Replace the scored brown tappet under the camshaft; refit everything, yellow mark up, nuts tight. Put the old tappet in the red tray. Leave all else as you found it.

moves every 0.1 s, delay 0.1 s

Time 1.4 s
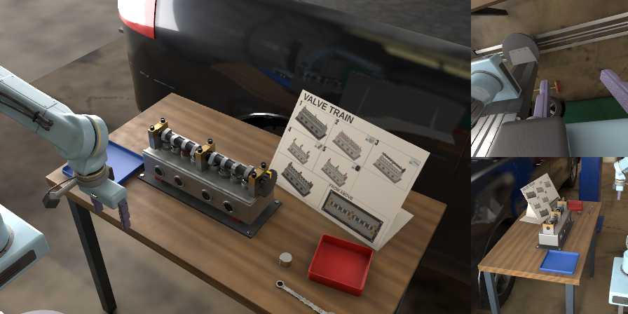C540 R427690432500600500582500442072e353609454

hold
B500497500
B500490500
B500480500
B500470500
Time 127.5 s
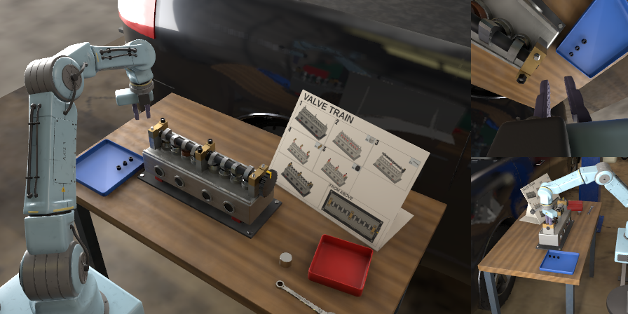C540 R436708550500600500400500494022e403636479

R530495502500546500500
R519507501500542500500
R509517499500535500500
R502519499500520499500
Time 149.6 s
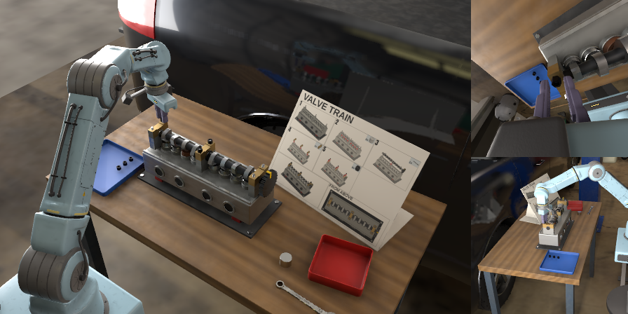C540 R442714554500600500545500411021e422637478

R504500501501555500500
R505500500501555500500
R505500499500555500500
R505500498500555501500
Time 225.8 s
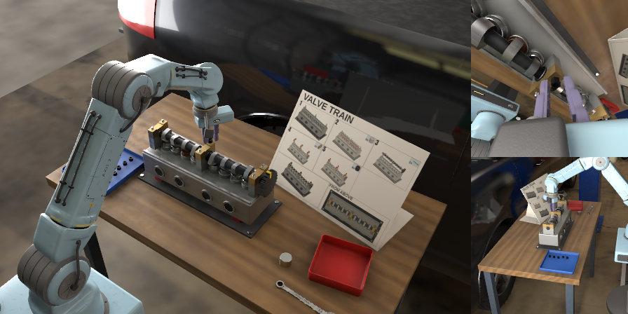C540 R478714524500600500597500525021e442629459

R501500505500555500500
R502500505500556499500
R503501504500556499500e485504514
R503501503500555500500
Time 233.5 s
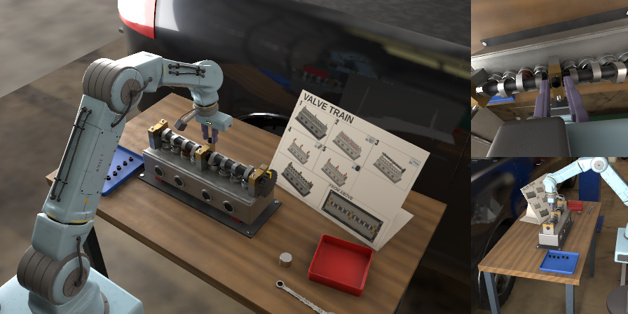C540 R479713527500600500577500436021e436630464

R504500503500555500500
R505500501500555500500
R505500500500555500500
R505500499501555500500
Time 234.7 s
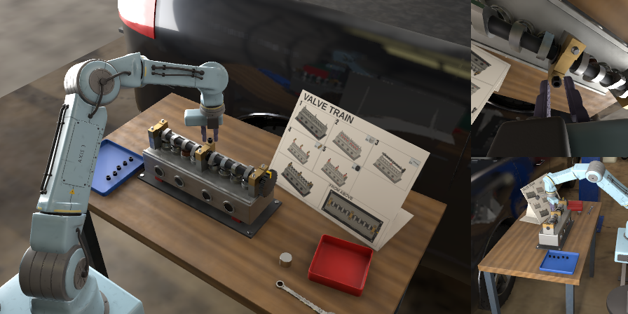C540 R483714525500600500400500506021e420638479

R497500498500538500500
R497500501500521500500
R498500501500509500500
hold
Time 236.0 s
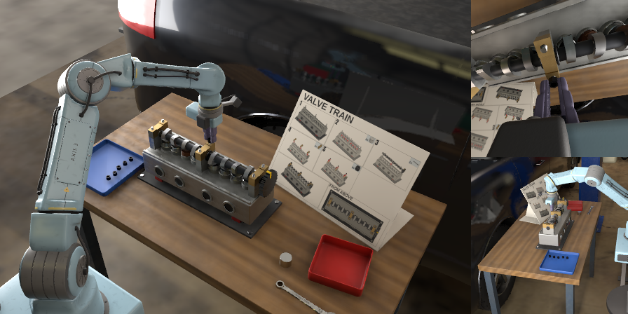C540 R482713524500600500421500561012e415641483

R501500502500455500500
R501500502500445500500
R500500502500445500500
R500500502499445500500
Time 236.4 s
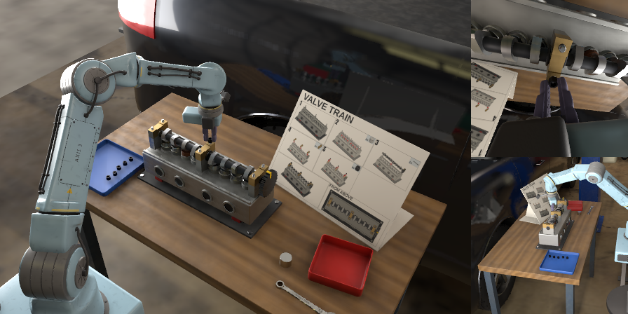C540 R482713525500600500400500499012e421636477

R500500502499444500500
R499500502499444500500
R499500502500443500500
R499500501500443500500
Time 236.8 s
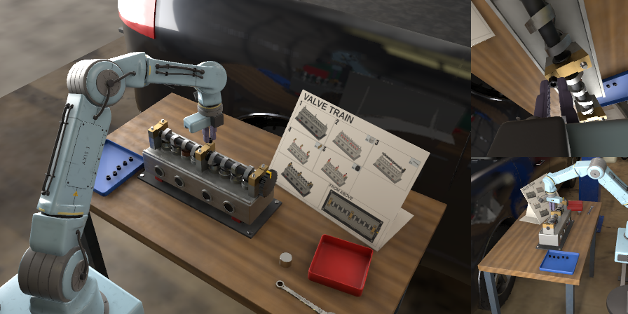C540 R481713526500600500434500425012e427633472

R499500501499443499500
R499500500500444499500
R499500500500445499500
R499500500500444499500
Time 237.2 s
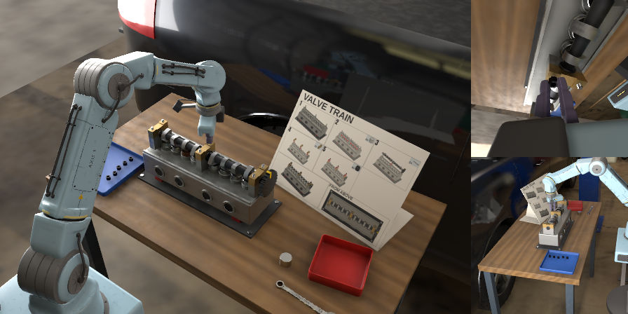C540 R480713527500600500503500400012e432632469

R499500499500444499500
R499500499500443499500
R500500499500444500500
R500500498500444500500
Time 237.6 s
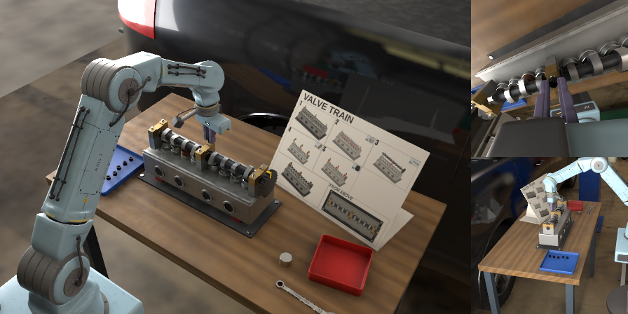C540 R479713526500600500577500436012e437630464

R501500498500444499500
R501500498500443499500
R501500499500444500500
R502500499500445500500
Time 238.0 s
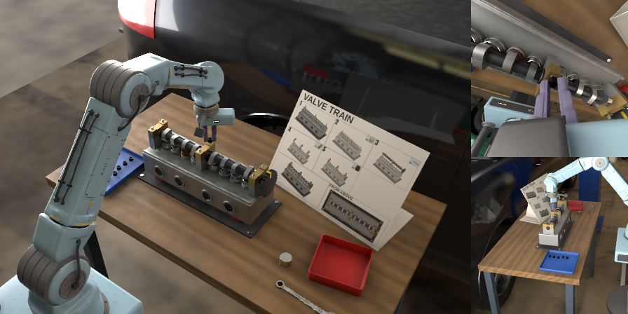C540 R479713525500600500599500516012e442629459

R502500499500446500500
R502500499500446500500
R502500499500448500500
R502497500500465500500
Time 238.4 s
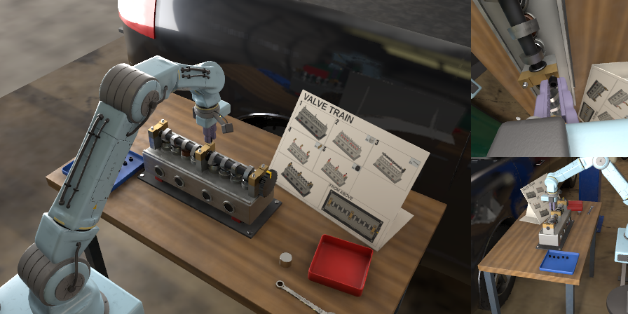C540 R480713524501600500547500589012e449630455

R501494500500486501500
R500494500
hold
hold
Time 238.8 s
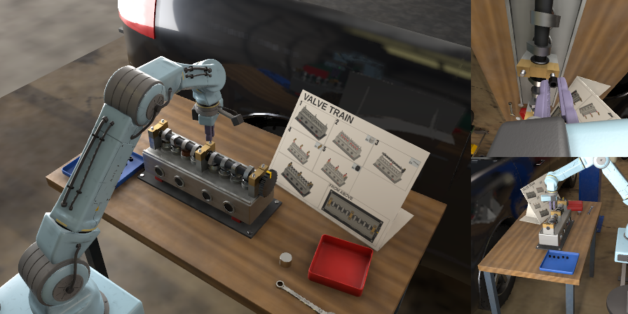C540 R480711524500600500526500597012e450630454

hold
R496484500500509500500
R488470500500519500500
R468479501500527499500
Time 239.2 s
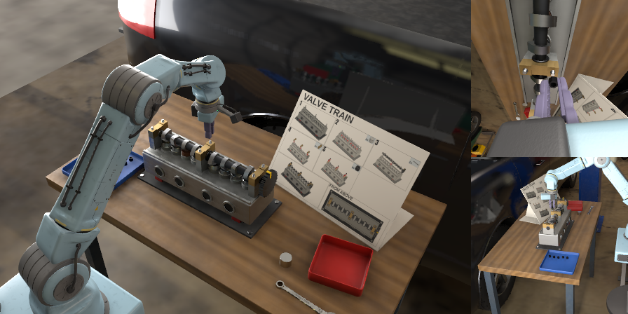C540 R479706524500600500535500594012e448629454

R449500502500533500500
R440515502500532500500
R441522501500529500500
R442525502500528500500
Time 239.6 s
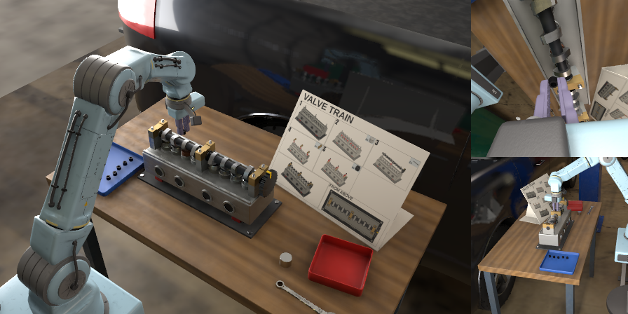C540 R458707524500600500573500568012e436623453

R442526502500528500500
R441525502500528500500e469499511
R442525502500528500500
R442525502501528500500
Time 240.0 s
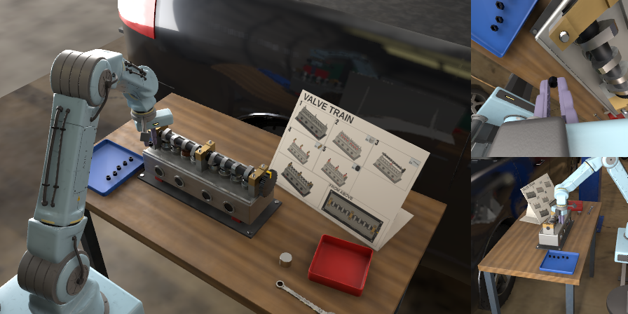C540 R432719525500600500595500532012e424622457

R443525502501528500500
R443526502500528500500
R444529502500529500500
R452537502500531501500
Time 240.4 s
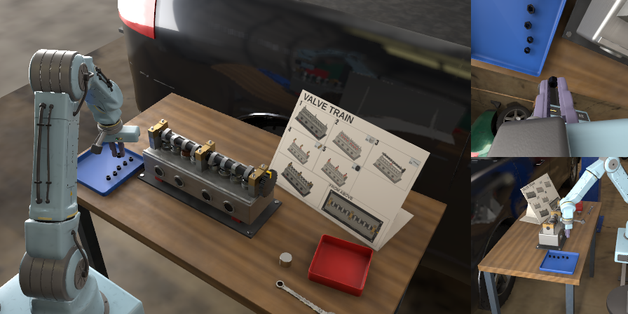C540 R404732526501600500599499485012e407625466

R461545503500532501500
R477547503500528500500
R488545501500523500500
R496534500501513500500
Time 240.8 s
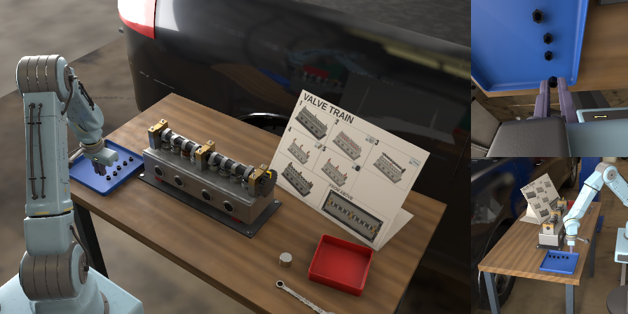C540 R393749527500600500586499449012e397633475

R500521500501505500500
R501509500500501500500
R501503500
hold
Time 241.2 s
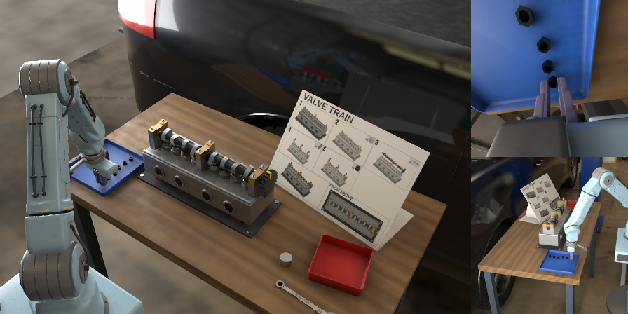C540 R392757527500600500582500442012e395639481

hold
R500501500500500500513
hold
hold
hold
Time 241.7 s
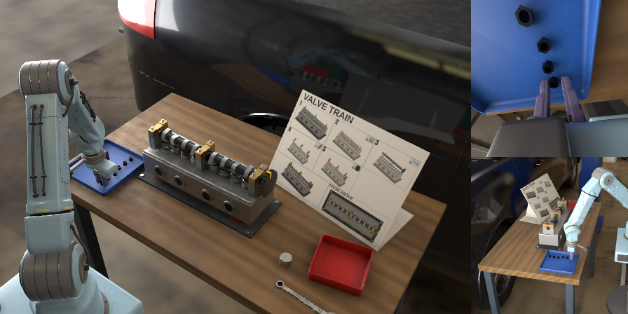C540 R392757527500600500582500442025e395639481

R499496500
R499490501
R500478501
R503464502
